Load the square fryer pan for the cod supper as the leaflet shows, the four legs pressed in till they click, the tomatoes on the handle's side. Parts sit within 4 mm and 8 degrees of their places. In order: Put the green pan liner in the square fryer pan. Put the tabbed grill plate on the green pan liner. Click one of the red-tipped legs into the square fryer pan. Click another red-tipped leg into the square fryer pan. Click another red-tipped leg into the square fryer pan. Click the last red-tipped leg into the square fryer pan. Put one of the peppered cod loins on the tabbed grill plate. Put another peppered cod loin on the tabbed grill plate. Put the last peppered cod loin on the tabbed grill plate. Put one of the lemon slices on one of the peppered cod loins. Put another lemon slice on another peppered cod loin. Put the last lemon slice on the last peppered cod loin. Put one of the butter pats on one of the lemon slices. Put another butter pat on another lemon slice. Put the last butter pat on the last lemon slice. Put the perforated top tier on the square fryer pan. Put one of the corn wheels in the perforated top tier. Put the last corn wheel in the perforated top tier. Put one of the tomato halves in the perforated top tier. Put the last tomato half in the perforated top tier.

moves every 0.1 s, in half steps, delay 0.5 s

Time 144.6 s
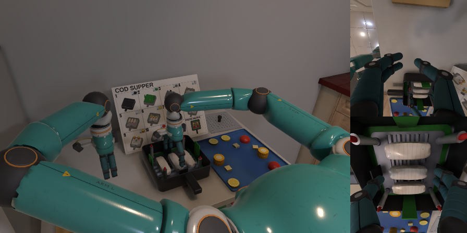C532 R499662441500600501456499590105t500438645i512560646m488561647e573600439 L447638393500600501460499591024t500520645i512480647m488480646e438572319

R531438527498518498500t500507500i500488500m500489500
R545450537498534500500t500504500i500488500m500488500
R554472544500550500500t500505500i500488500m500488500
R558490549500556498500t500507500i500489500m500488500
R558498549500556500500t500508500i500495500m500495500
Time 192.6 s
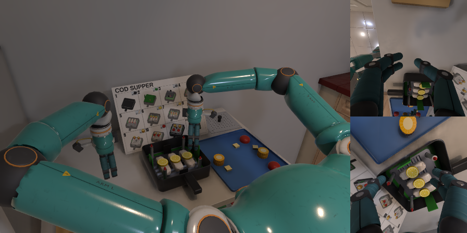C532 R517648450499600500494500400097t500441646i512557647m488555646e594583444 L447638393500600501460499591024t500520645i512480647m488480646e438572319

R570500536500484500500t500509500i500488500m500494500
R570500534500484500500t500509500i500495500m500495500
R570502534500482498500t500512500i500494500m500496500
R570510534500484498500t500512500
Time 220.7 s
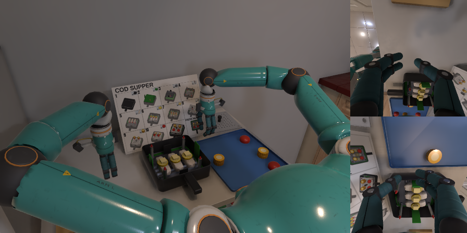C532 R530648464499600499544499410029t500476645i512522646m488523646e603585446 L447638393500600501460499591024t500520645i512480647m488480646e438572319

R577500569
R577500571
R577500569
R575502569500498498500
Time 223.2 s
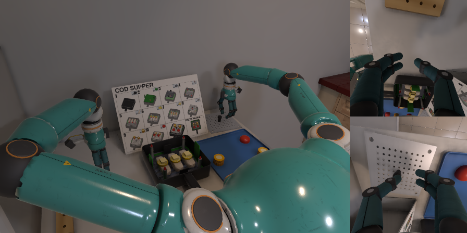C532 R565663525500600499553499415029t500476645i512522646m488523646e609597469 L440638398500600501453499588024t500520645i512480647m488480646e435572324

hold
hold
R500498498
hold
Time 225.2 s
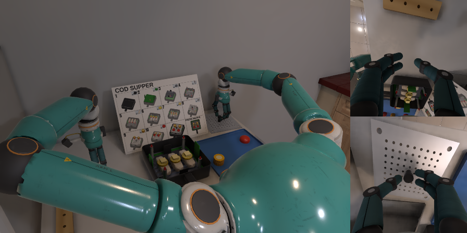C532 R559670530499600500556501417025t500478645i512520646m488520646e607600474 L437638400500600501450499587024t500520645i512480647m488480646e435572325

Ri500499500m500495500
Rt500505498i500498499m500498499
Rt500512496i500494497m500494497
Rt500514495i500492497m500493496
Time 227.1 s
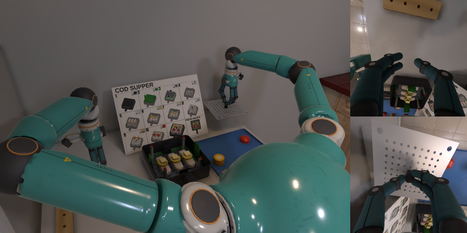C532 R564643518499600500556501417010t500486645i512513646m488513646e619587470 L437638400500600501450499587024t500520645i512480647m488480646e435572325

R443500415498498500500
R426500425498496500500
R418500436498496500500
R414498439498496500500e419488515
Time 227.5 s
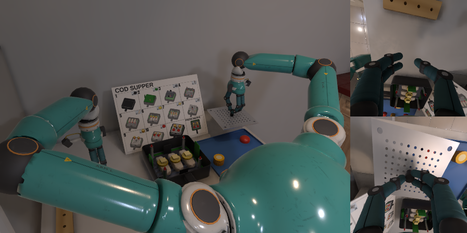C532 R565642495499600500556501417010t500486645i512513646m488513646e633583465 L437638400500600501450499587024t500520645i512480647m488480646e435572325

R411500441e411486512
R411500441500496500500e408490507
R413500441e411492502
R413498441500496500500
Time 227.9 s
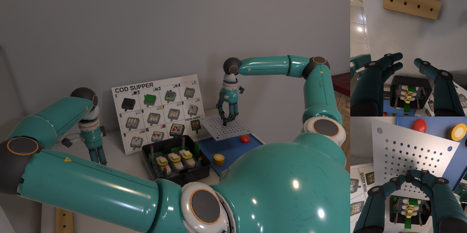C532 R552642477499600500558501418010t500486645i512513646m488513646e628581466 L437638400500600501450499587024t500520645i512480647m488480646e435572325

R413498441
R411500441498496500500
R413498443
R421500446500498502500
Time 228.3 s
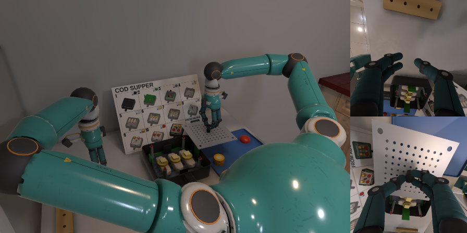C532 R532642464500600500560500420010t500486645i512513646m488513646e609579469 L437638400500600501450499587024t500520645i512480647m488480646e435573325

R430502452500496502500
R454510469
R478518487
R494514497
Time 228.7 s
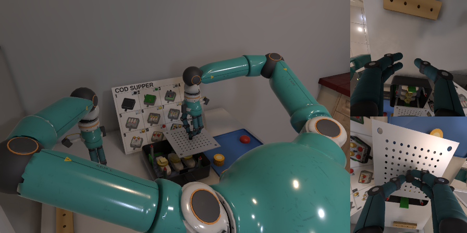C532 R512642451500600499562499422010t500486645i512513646m488513646e587578467 L437638400500600501450499587024t500520645i512480647m488480646e435572325

hold
hold
hold
hold
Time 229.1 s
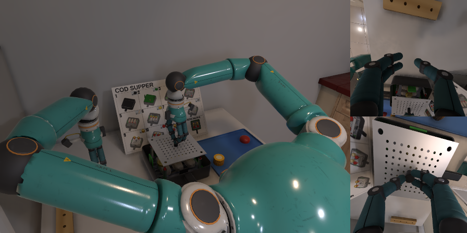C532 R500644442500600499563499423010t500486645i512513646m488513646e572580462 L436638400500600501450499587024t500520645i512480647m488480646e435572325

R500508502e498496498
R498518502
R498520500
R500520500498500500500
R500516502
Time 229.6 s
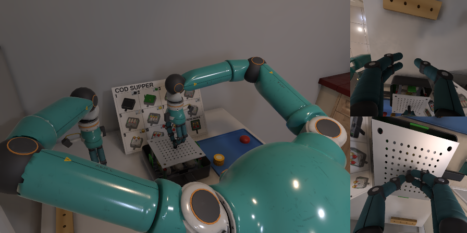C532 R499645442500600499563499423010t500486645i512513646m488513646e571581462 L437638400500600501450499587024t500520645i512480647m488480646e435572325

R500514502
hold
hold
hold
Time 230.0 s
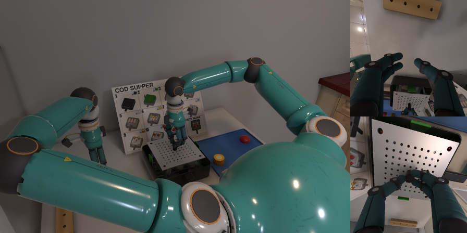C532 R499648442500600499563499423010t500486645i512513646m488513646e570581462 L437638400500600501450499587024t500520645i512480647m488480646e435572325

hold
R502506500t500511495i500491496m500490496
Rt500504499i500497499m500497499
Rt500499500i500501500m500501500
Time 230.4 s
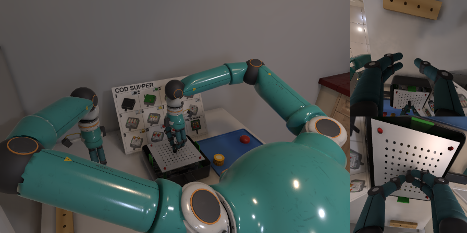C532 R499651442500600498564499423010t500486645i512513646m488513646e570583463 L437638400500600501450499587024t500520645i512480647m488480646e435572325

Rt500498500i500502500m500502500
Rt500497500i500503500m500503500
R500504500t500496500i500504500m500504500
Rt500488500i500513501m500512500
Rt500490500i500511501
Rm500508500
Rm500503500
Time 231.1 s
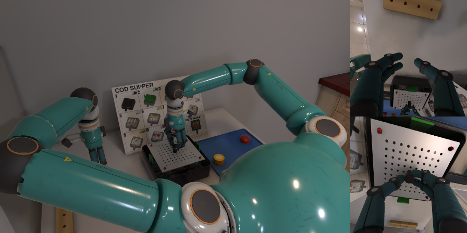C532 R499651442500600498564499423015t500483645i512515646m488516646e570583463 L437638400500600501450499587024t500520645i512480647m488480646e435572325

R500496500
R502480500
R511464506 L502500502
R540460518 L503500505
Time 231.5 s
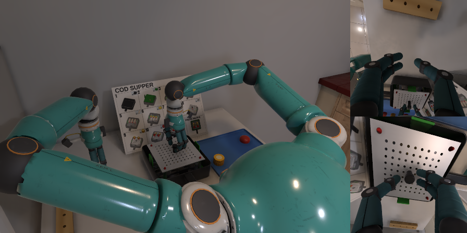C532 R499652442500600498563499423035t500473645i512525647m488526646e570583463 L437638400500600501450499587024t500520645i512480647m488480646e435572325

R569464530500504500500 L505500507
R587476541500506500500 L505500509
R593492543500506498500 L507500511
R595500544500506498500 L506500513
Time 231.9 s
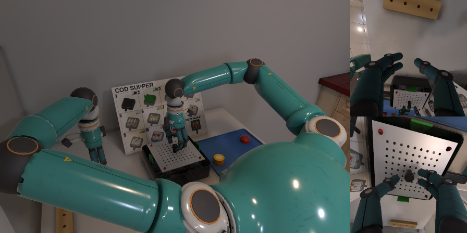C532 R499649442500600498563499423038t500472645i512527647m488527646e570582463 L437638400500600501450499587024t500520645i512480647m488480646e435572325

R595498544500506500500 L508500515
R595498542500506500500e601496502 L510500518
R595498542500506498500 L511498520
R595498544500506498500 L511498520
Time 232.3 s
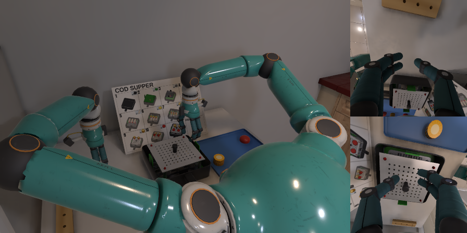C532 R515642449499600498561499421038t500472645i512527647m488527646e585578466 L438638402500600501450499587024t500520645i512480647m488480646e435572326

R595500544500506498500 L511500522
R595498544500506498500 L511500522
R595498544500506500500 L509500519
R595498542500506500500 L508500517
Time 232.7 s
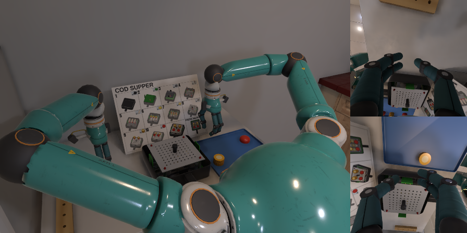C532 R536642459499600499557500418038t500472645i512527647m488527646e608578469 L440638405500600501450499587024t500520645i512480647m488480646e435571330

R595500542500506498500 L510502516
R595498544500506498500 L508500515
R593500543500508500500 L506500515
R591512541502506500500 L506500513
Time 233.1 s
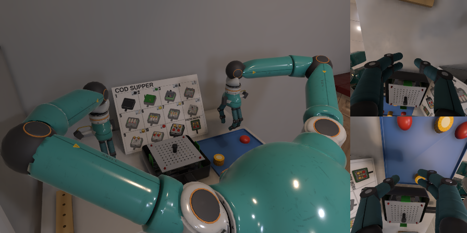C532 R558642468499600499553500415038t500472645i512527647m488527646e629580465 L442638410500600501450499587024t500520645i512480647m488480646e436571335

R586526538502506498500 L507500509
R567542530500506498500 L505500509
R545556523500504500500 L505500509
R526564514500504500500 L503500506
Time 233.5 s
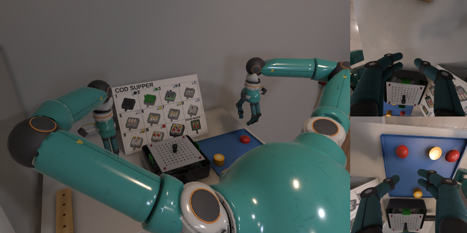C532 R579641478499600499549499413038t500472645i512527647m488527646e648582457 L444638413500600501450500587024t500520645i512480647m488480646e437571338

R511566506502506500500 L501500504
R504554501
R502534500 L500500502
R500516500
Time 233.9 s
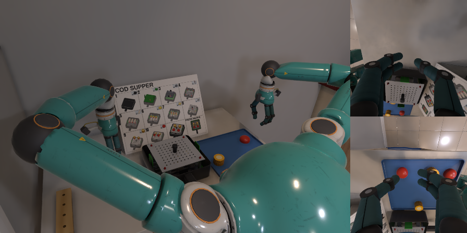C532 R596649485499600499545500411038t500472645i512527647m488527646e659584448 L445638416500600501450500587024t500520645i512480647m488480646e437570341

hold
R498500500
hold
R500500500
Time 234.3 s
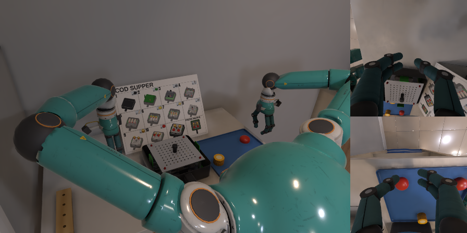C532 R598661486499600500543500410038t500472645i512527647m488527646e660586448 L446638416500600501450499587024t500520645i512480647m488480646e437570342

hold
B497502500
B490508499
B481517498
B473524498
L499498492 B469528498
B468528498
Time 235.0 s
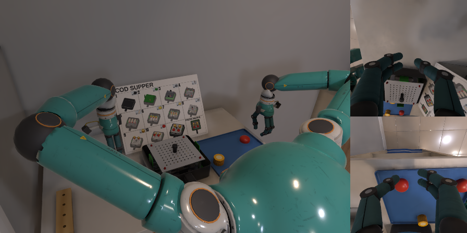C532 R598662486499600500543501410038t500472645i512527647m488527646e660586448 L446638417500600501450499587024t500520645i512480647m488480646e437570342

B471525498
B478519498
B488511499
hold
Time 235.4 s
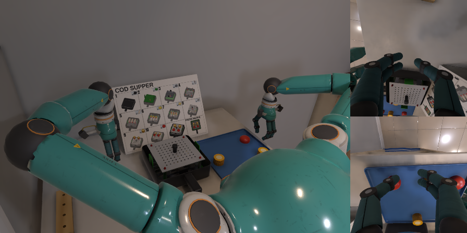C532 R598663477499600500542500409038t500472645i512527647m488527646e659586438 L445638408500600501451500587024t500520645i512480647m488480646e436570333

hold
hold
hold
hold
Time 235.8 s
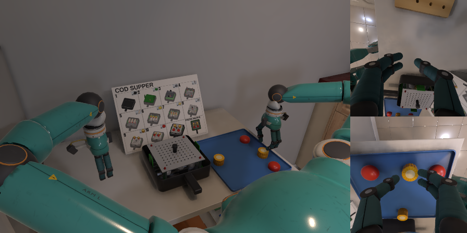C532 R597662459499600501542501409038t500472645i512527647m488527646e658586421 L443638391500600501451499587024t500520645i512480647m488480646e434570317

hold
hold
R498508502t500496500i500504500m500503500
R496514501t500493500i500508500m500507500
